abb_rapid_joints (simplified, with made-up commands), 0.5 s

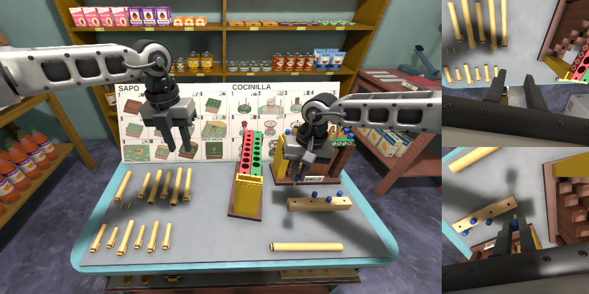R joints 98 39 -115 86 -81 72 -126, 496 -220 146, -2 -1 -100, 18 98 -1, 13. L joints 101 29 -100 83 -75 82 -137, 500 104 251, -2 -12 -99, -17 -98 12, 32. Torso joints 477. Base. Head 0 39. Camera 126 0 551, 78 0 -63, 0 -100 0
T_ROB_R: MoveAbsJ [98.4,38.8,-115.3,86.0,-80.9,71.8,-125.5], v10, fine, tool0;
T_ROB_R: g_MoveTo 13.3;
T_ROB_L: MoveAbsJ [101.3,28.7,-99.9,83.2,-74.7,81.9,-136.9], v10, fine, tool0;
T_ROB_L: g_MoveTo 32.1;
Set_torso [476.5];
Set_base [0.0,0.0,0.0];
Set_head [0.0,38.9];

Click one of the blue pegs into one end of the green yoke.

T_ROB_R: MoveAbsJ [107.6,30.6,-110.6,92.7,-74.7,78.5,-112.0], v300, fine, tool0;
T_ROB_R: g_MoveTo 0.2;
T_ROB_L: MoveAbsJ [101.2,28.8,-100.0,83.3,-74.8,81.8,-136.9], v10, fine, tool0;
Set_torso [477.7];
